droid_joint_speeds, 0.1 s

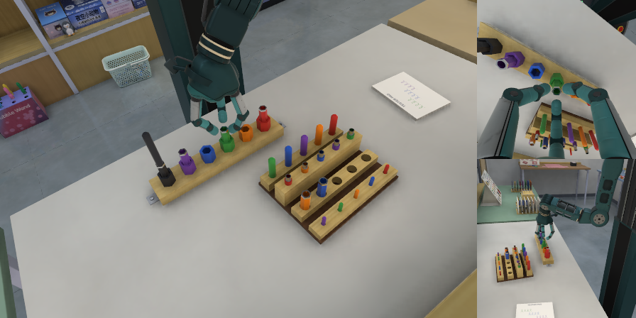R joints 28 -3 110 -36 -88 -119, 321 -201 101, 0 0 -100, 6 100 0, 25, tips 0 -21 152, 18 10 152, -18 11 152. Torso joints 817. Camera 746 -411 546, -56 31 -77, 59 80 -11

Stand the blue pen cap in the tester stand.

[-0.16, 0.43, -0.11, 0.06, -0.14, -0.32, 0.83, 0.000, 0.000, 0.000, 0.000, 0.000, 0.000, 0.000, 0.000, 0.000, 0.000]
